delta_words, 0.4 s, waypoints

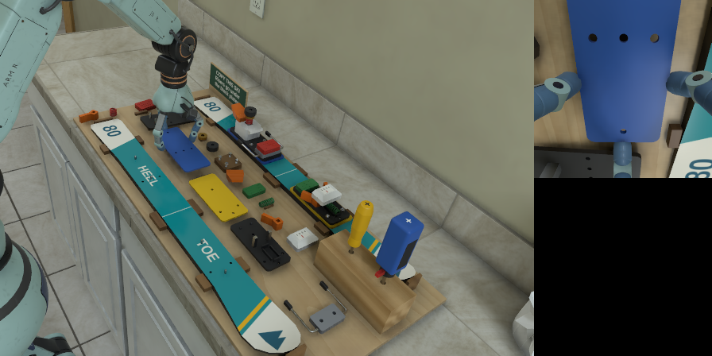R -143 699 1010, 0 100 1, -99 0 -11, 77, tips 0 -47 147, 41 24 146, -40 23 146. Base. Camera 750, 8 62 78, 99 -13 0

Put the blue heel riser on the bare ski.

R left 27 up 20 near 44 tipaway 0 close 14t500509499i489493498m510495498 B500500500
